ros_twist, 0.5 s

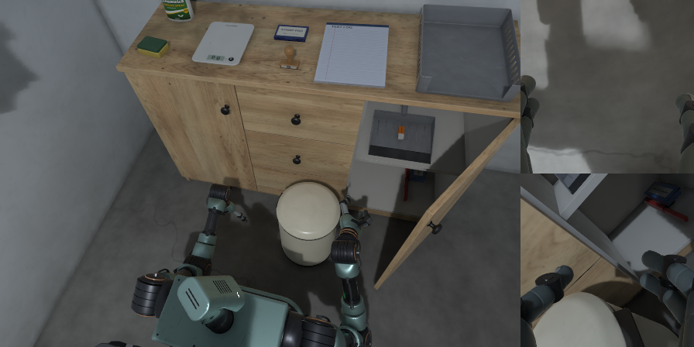R 562 -301 434, 91 -9 -40, -33 -75 -58, 64, tips 0 -41 145, 12 40 147, -12 40 146. L 543 238 134, 0 0 -100, 0 -100 0, 126, tips 0 75 145, 12 -74 147, -12 -74 147. Camera -44 -228 1568, 50 23 -84, 26 -96 -10

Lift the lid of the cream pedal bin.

right_twist: {linear: {x: -0.005, y: 0.046, z: -0.113}, angular: {x: 0.46, y: -0.13, z: 0.25}}
right_gripper: {position: 0.064}
right_thumb: {thumb_x: 0.000, thumb_y: 0.000, thumb_z: 0.000}
right_index: {index_x: 0.000, index_y: 0.000, index_z: 0.000}
right_middle: {middle_x: 0.000, middle_y: 0.000, middle_z: 0.000}
left_twist: {linear: {x: 0.000, y: 0.000, z: 0.000}, angular: {x: 0.00, y: 0.00, z: 0.00}}
left_gripper: {position: 0.126}
left_thumb: {thumb_x: 0.000, thumb_y: 0.000, thumb_z: 0.000}
left_index: {index_x: 0.000, index_y: 0.000, index_z: 0.000}
left_middle: {middle_x: 0.000, middle_y: 0.000, middle_z: 0.000}
